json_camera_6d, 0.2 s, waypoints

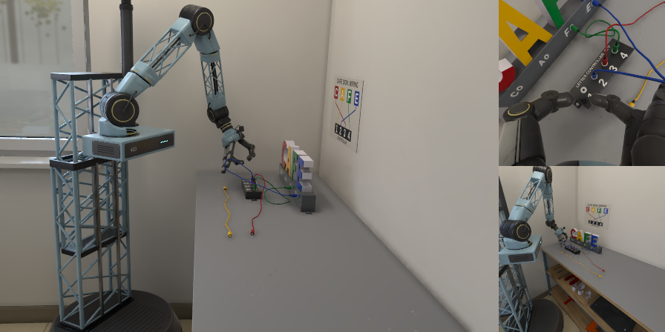R -14 -21 2211, 50 86 -12, -73 34 -60, 26, tips 0 -25 158, 30 129 153, 0 24 160, -30 122 160. Base. Camera 630, 4 -97 -24
{"arm": {"position": [-0.014, -0.021, 2.211], "rotation": [0.475, -0.383, -0.793, -0.725, 0.341, -0.599], "gripper": 0.026, "thumb": [0.000, -0.025, 0.158], "index": [0.030, 0.129, 0.153], "middle": [0.000, 0.024, 0.160], "ring": [-0.030, 0.122, 0.160]}, "base": [0.000, 0.000, 0.000]}

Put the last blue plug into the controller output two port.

{"arm": {"position": [0.015, -0.049, 2.171], "rotation": [0.471, -0.336, -0.816, -0.733, 0.366, -0.574], "gripper": 0.024, "thumb": [0.000, -0.025, 0.158], "index": [0.030, 0.137, 0.142], "middle": [0.000, 0.023, 0.160], "ring": [-0.030, 0.126, 0.156]}, "base": [0.000, 0.000, -0.001]}
